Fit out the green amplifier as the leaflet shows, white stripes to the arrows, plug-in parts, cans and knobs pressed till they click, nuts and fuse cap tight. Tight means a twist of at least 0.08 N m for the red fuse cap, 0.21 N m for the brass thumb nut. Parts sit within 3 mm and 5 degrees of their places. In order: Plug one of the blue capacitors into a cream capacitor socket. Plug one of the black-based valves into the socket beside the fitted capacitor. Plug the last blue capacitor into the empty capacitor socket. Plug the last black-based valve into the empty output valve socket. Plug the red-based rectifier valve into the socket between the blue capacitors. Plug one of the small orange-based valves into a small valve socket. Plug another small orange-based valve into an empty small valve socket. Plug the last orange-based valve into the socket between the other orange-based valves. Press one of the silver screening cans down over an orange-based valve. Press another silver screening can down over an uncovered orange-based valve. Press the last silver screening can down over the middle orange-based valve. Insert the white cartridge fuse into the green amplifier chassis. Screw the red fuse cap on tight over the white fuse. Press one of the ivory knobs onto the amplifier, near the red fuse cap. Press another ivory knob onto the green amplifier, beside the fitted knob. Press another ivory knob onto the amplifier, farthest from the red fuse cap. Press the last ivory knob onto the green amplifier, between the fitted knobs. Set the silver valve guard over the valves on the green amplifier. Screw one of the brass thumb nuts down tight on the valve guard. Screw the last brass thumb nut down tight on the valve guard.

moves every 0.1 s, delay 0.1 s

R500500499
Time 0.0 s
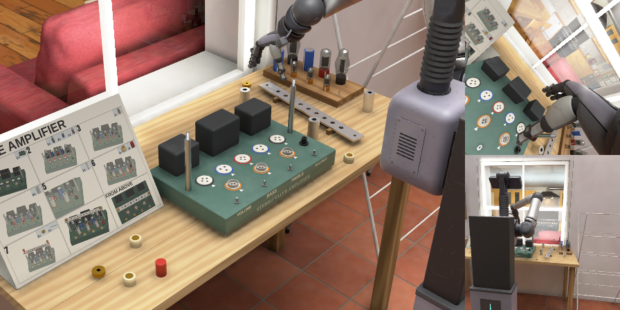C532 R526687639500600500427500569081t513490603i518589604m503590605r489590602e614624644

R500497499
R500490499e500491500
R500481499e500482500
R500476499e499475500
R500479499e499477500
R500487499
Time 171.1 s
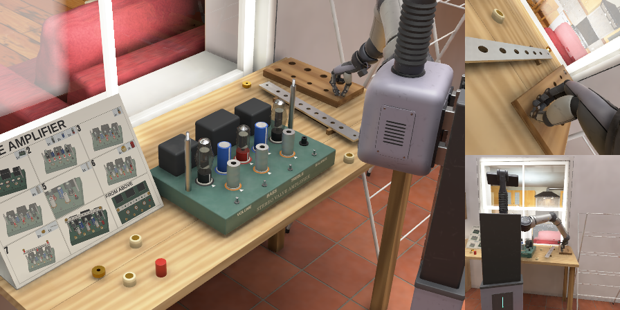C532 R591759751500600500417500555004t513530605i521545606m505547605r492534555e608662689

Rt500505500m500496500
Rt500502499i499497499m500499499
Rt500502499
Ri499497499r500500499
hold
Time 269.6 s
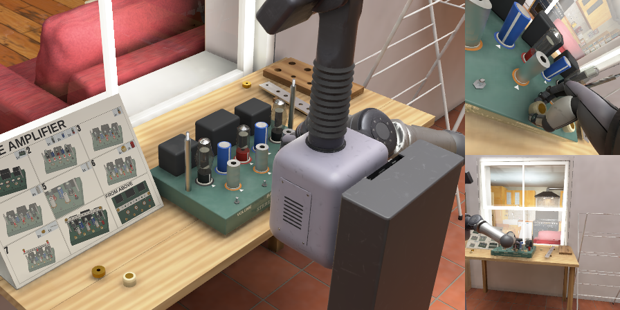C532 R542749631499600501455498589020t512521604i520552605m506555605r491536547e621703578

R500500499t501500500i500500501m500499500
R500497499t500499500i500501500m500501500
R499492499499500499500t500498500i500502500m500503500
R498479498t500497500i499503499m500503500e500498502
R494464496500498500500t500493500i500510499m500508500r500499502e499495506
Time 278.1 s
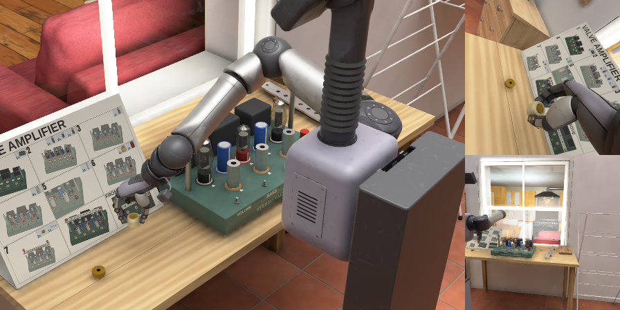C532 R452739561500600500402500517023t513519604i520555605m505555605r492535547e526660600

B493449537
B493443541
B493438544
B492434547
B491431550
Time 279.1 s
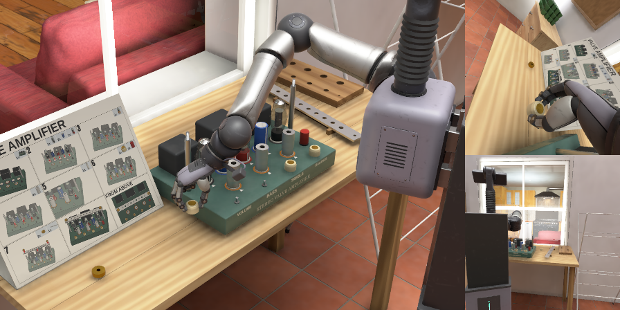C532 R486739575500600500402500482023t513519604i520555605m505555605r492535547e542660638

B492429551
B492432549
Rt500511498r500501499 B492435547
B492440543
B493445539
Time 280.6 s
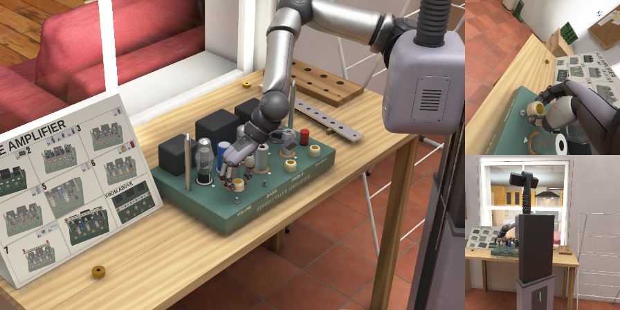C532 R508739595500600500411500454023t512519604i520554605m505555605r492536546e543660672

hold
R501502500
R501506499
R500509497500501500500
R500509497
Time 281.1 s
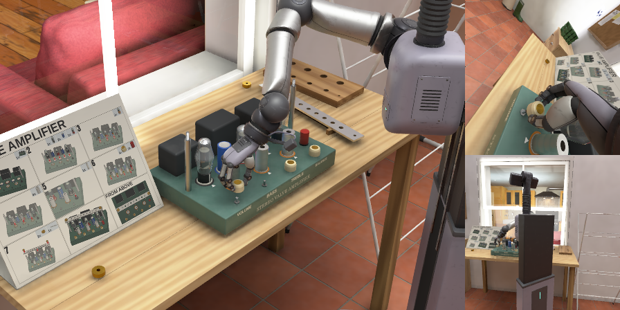C532 R508741595500600500411500455023t512519604i520554605m505555605r492536546e543661671

R500506497
hold
hold
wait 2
R501501500
R501504500
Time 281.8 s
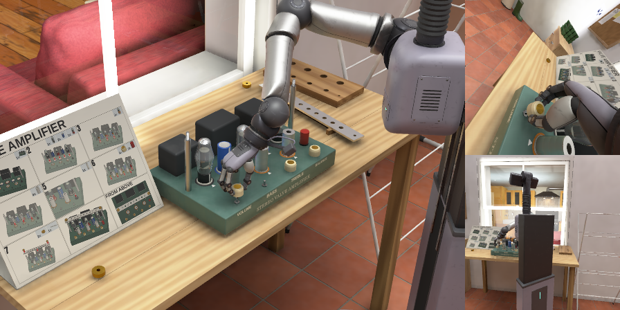C532 R508742594500600500411500455023t512519604i520554605m505555605r492536546e543662670

R501507501
R501509500
R501509500
R501507499
R501506500
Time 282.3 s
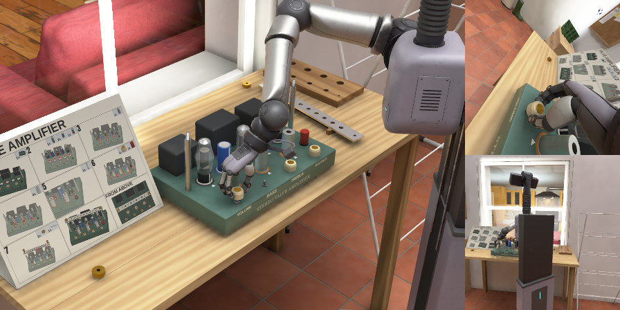C532 R508745594500600500411500455023t512519604i520554605m505555605r492536546e542664670

R501505500
hold
hold
R501501499
R501502499
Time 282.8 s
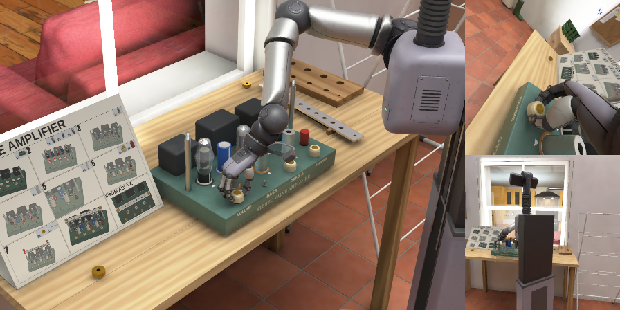C532 R508747594500600500411500455023t512519604i520554605m505555605r492536546e542665670

hold
hold
hold
Rt502512497
hold
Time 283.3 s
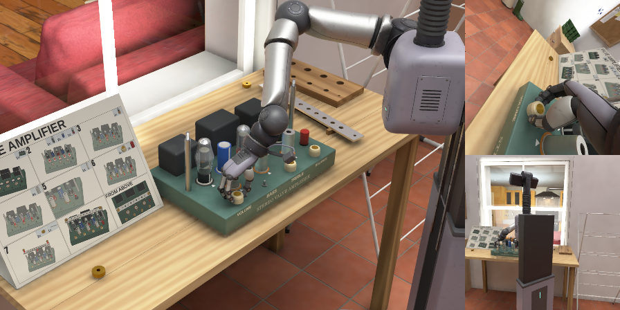C532 R508748594500600500411500455023t512519604i520554605m505555605r492536546e542666669

Rm500494498
R501500500t502516496i499493498m500492497r500500501
R501502500t502524492i498488496m500488495
R501505500t503528490i498486496m500486494
R501507500t503529489i498485495m499485493
R501509499
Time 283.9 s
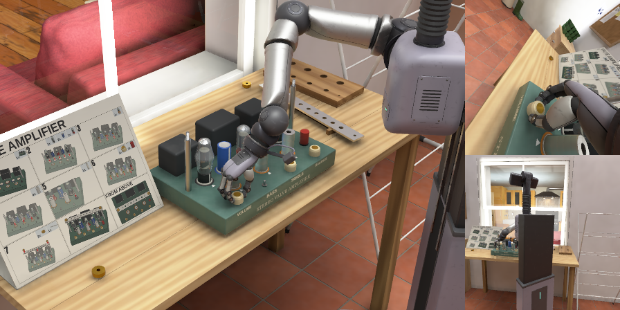C532 R508748594500600500411500455022t512521604i520554605m506555605r492536547e542666669

R501510500t504530489
R501510500i498485495m500485494r500500499
R500510500
hold
R501510500
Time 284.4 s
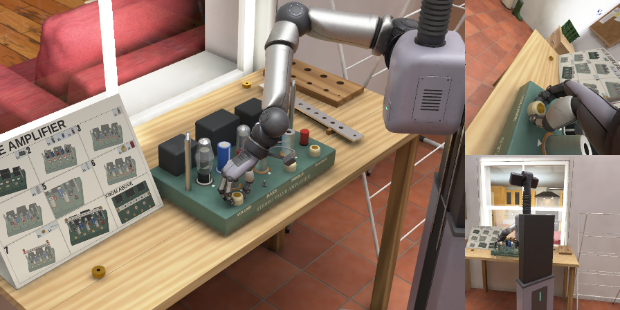C532 R508749594499600500411499455021t511521604i520554605m504554605r492536547e542667669

hold
R501511500
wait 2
R501505500t503523493i498489497m500489496
R501500500t501508498i499496499m500496499
R501498499t500499500i500501500m500501500
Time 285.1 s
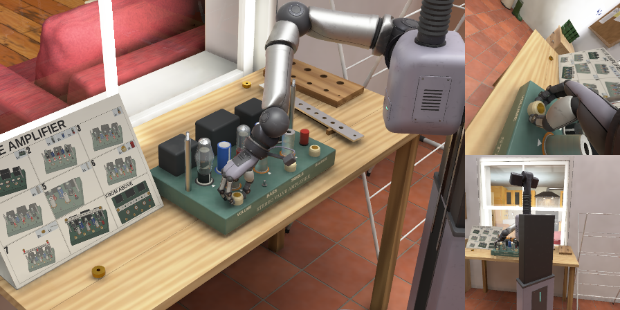C532 R508749594499600500411499455022t511520604i520554605m504555605r492536546e542667669

R501495500t500498500i500502500m500502500
R501486500t500497500i500503500m500503500
R501475500t500497500i500504500m500504500
R501463499t501490500i500513500m500512500r500499504
R501457499t501488500i500515500m501514500r500497505e507474507
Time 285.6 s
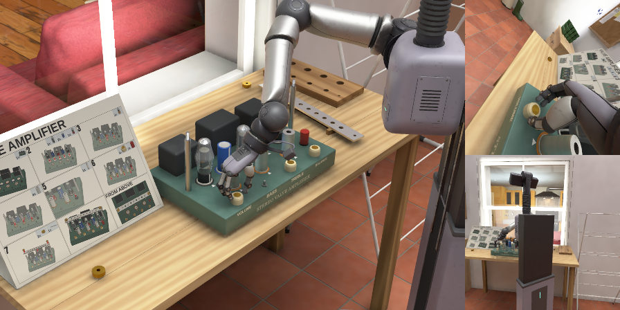C532 R508742595500600500411500455035t511514604i520561605m504562605r492536547e543661670

R501457499t501491500m501511500r500498506
R501462499r500499505
R501472499
R501482499r500500502
hold
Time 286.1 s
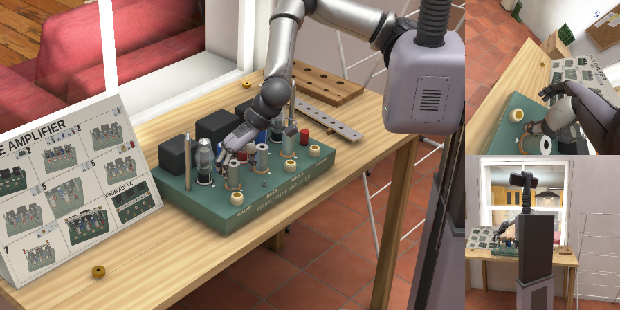C532 R509728594500600500411500455055t512505604i520573605m505572605r492534555e546653672

Rr500500501
Rt500501500
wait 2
B497498497
B489494487
B476487473
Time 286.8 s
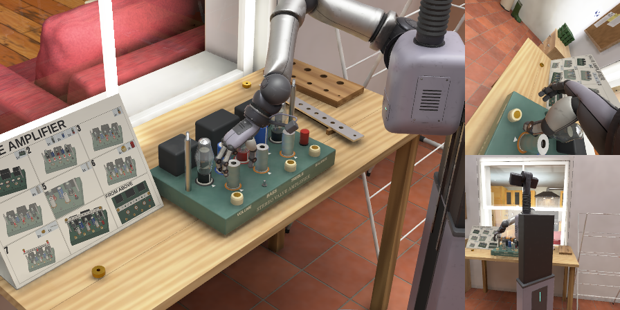C532 R509728596500600500410500456054t512506604i520573605m505572605r492534555e548653674

B463480459
B453475448
B447473441
B444472438
B445473439
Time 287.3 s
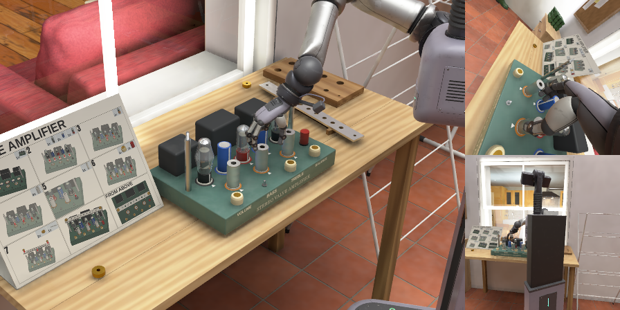C532 R533728629500600500403500474054t512506604i520573605m505572605r492534555e585652698

B450475443
B458478452
B469483464
B481490479
hold
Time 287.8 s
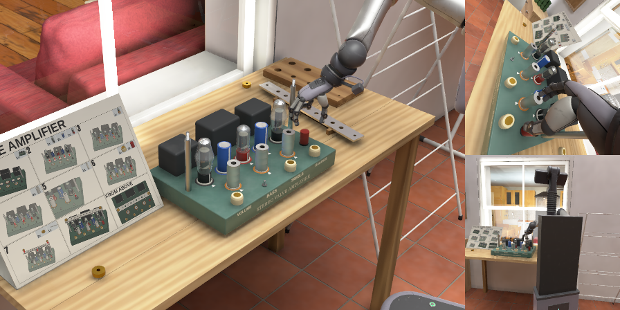C532 R557727652499600500401499489054t512506604i520573605m505572605r492534555e618653711

hold
hold
hold
hold
hold
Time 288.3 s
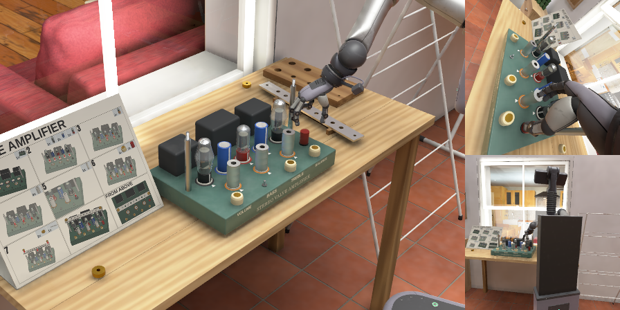C532 R556728651500600500401500489054t512506604i520573605m505572605r492534555e618653711

hold
hold
R502500501
R506501505500501500500
R515506515500503500500
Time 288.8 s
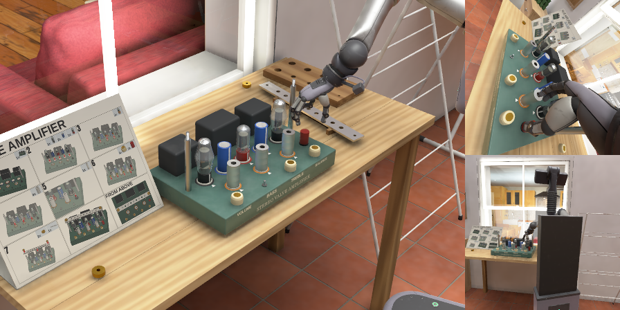C532 R557728652500600500401500489054t512506604i520573605m505572605r492534555e618653712

R523511527500505500500
R529518541500506500500
R529523551500508500500e527511538
R523526558500509500500e529515538
R513527561500509500500e529518535
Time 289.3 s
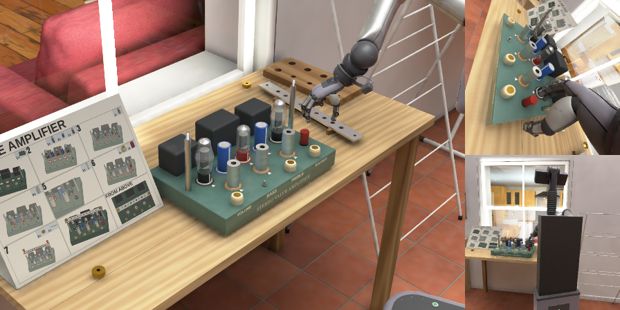C532 R566735668500600500400500498054t512506604i520573605m505572605r492534555e627655724

R499527563500509500500e524516527
R486528564500509499500e518518521
R470527565501510500500
R458528566501510500500
R445527566501510500500
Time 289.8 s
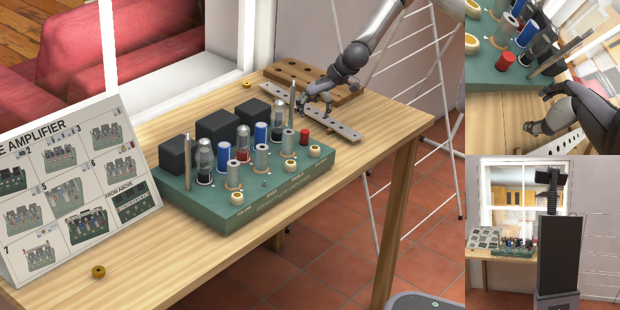C532 R560747695500600500401500512054t512506604i520573605m505572605r492534555e633662732

R438526563500509500500e473523482
R436523555500508501500e469527476
R441519545500506501500e469533474
R455513531501504501500
R471507518
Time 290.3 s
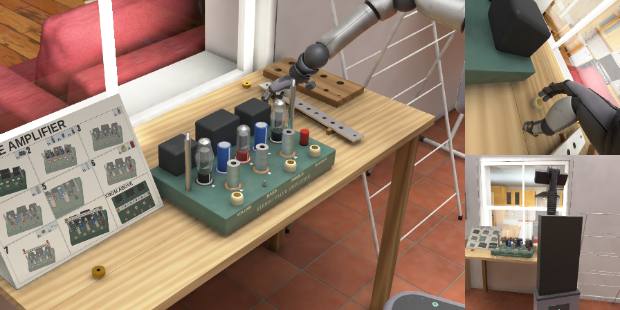C532 R538756716501600500402501521054t512506604i520573605m505572605r492534555e624670725

R485503507
R494500501500501501500
hold
hold
hold
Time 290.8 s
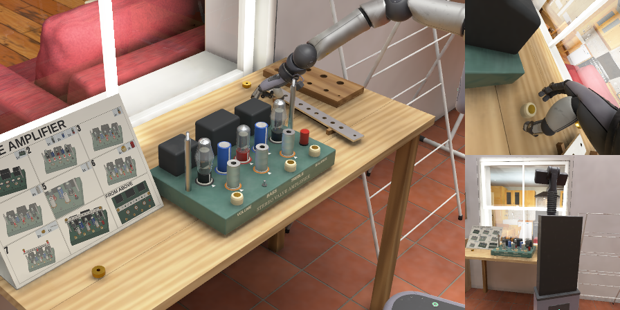C532 R533757719500600500403500523054t512506604i520573605m505572605r492534555e620676721

hold
R500499499
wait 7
R500498498
hold
hold
R501499499
R501500499t500505500i500496500m500496500
R500504500t500506500i500495500m500495500
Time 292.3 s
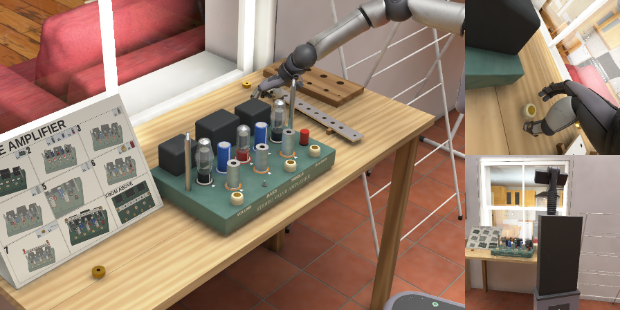C532 R533757719500600500403500523054t512506604i520573605m505572605r492534555e620676721

R498508500i500495500m500495500
R498514500t500505500i500495500m500495500
R498517499t500504500i500495500m500495500
R499515499t500504500i500495500m500495500
R500511499t500504500i500495500m500495500
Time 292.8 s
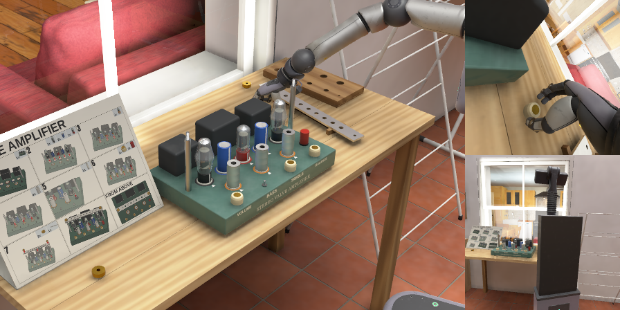C532 R532762719500600500403500523038t513514604i520564605m505564605r492534555e619679720

Ri500495500m500495500
Rt500504500i500495500m500495500
R500500499t500504500i500495500m500495500
Rt500504500i500495500m500495500
Rt500501500i500495500m500497500
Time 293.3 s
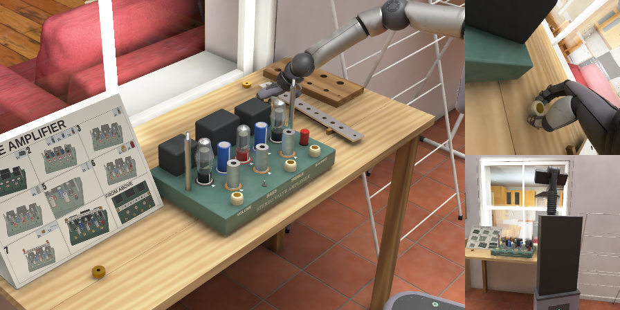C532 R532764719500600500403500523026t513519604i520557605m505557605r492534555e619681719

Rt500499500m500501500
Rt500506499i500498499m500497499
Rt501513498i499497499m500495498r500500498
R501499499
Ri499495499m500494498r500500497
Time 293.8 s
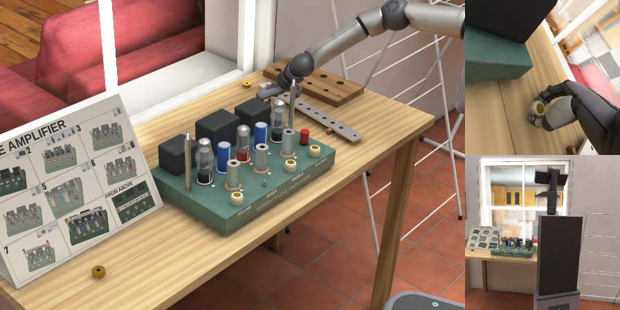C532 R532764719500600500403500523023t513520604i520555605m505556605r492534554e618681719

R501499499
Rr500500498
R501498499r500500498
R501497499
R506492496r500500498
R514486491
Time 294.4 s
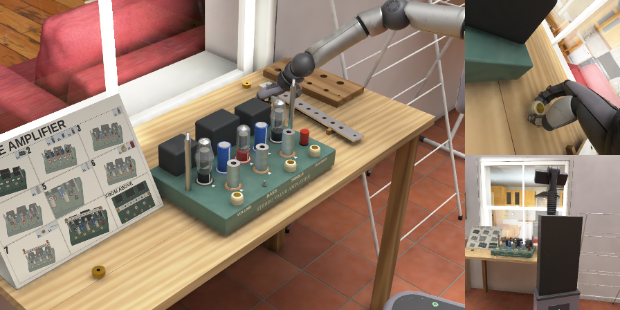C532 R532764719500600500403500523023t513520605i520555606m505556605r492534550e619680719

R528481482501499500500r500501498
R543477473501498500500e524463525
R557475462500497500500e530466529
R567474452500496500500t501512497i499494498m500493498r500501498e536473531
R570472444500495500500t501513497i499493498
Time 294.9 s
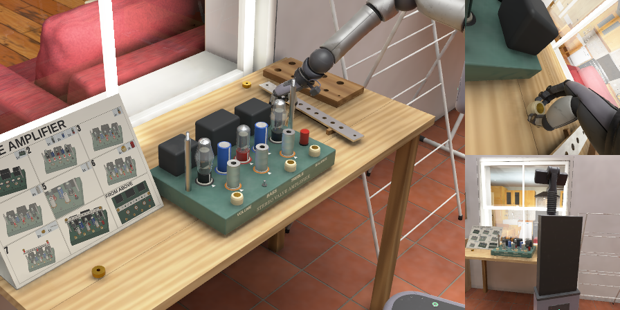C532 R549755708500600501402500521022t513520605i520555605m505555605r492535548e628667729

R567471438500495500500t501515496m500492497r500501499
R559469436500495500500
R548469436500495500500
R534469437500495499500t501514496e493483490
R520470438500494499500
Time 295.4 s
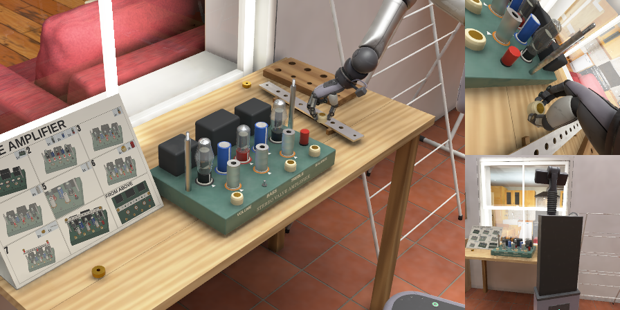C532 R572743683499600500401499514022t513521604i520554605m505555605r492536547e634659732

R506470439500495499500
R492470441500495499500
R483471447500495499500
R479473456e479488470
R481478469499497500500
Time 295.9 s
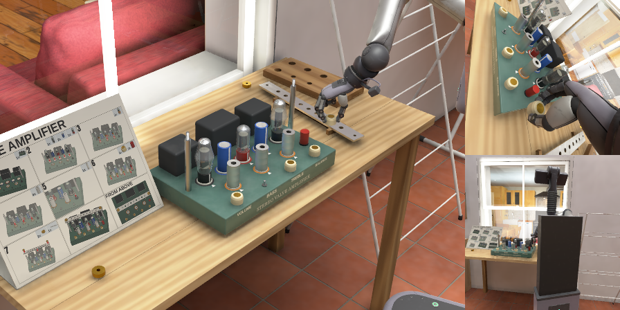C532 R570733663500600501400500508022t513521604i520554605m505555605r492536547e625653722

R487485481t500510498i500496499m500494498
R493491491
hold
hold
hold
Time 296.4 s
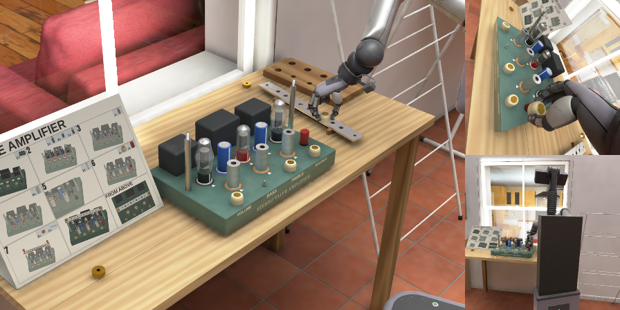C532 R566728656500600500400500506022t513520604i521553605m506555606r492536547e622651716

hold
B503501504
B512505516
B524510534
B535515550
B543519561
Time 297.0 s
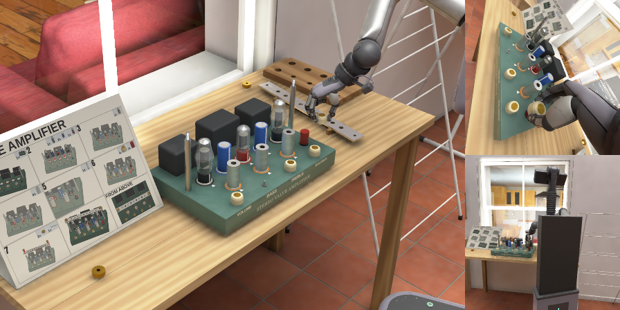C532 R559727650499600500400499499022t513520604i521553605m506555606r492536547e606651711

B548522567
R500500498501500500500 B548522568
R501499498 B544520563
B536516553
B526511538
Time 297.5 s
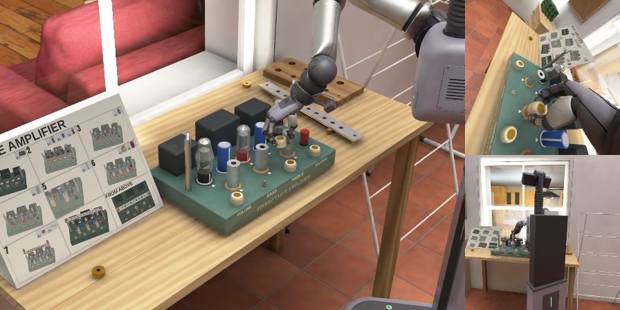C532 R532728623500600500402500478022t513520604i521553605m506555606r492536547e571651695

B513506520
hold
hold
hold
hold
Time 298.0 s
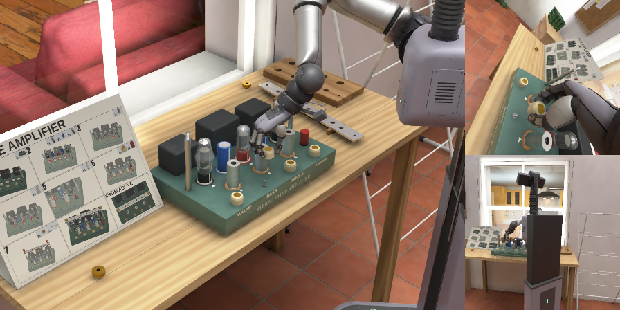C532 R527727612500600500404500471022t513520604i521553605m506555606r492536547e559651687

hold
hold
hold
R501502500
R500506499
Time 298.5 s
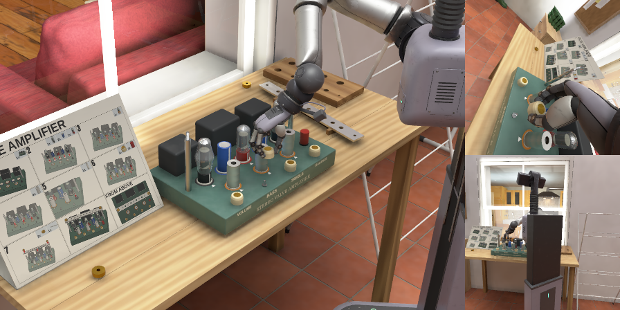C532 R527728613500600500404500471022t513520604i521553605m506555606r492536547e559651687

R499517499
R497526499
R497533500
R497534500
R498528500
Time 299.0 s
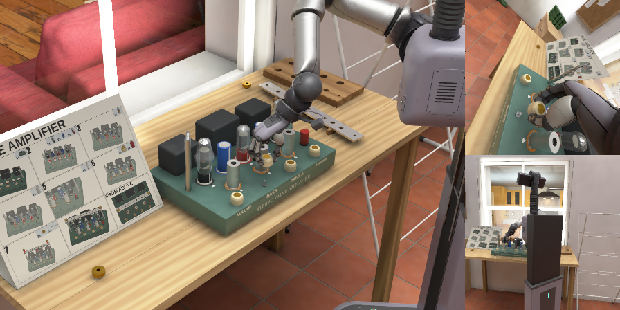C532 R526736613500600500404500471022t513520604i521553605m506555606r492536547e557657685

R499519500
hold
Rt501510497i499497499
hold
hold
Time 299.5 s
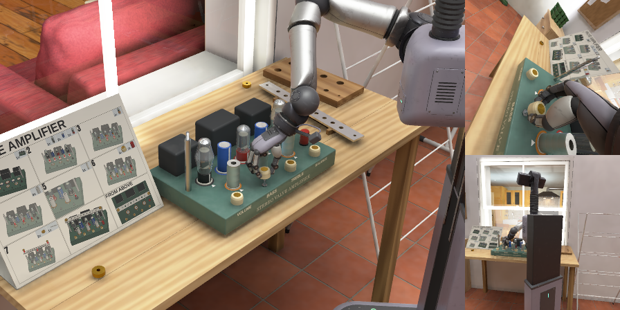C532 R525742613500600500404500471022t513520604i520554605m506555606r492536547e556660684

hold
R501500499
R502502499
R503505499
R503507499
R502508499
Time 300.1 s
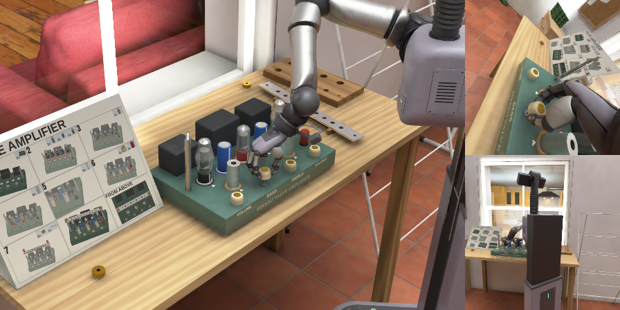C532 R525743613500600500404500471022t513521604i520554605m506555606r492536547e555660684

R501506499
R500505499
R500504499
R501504500
R501504500
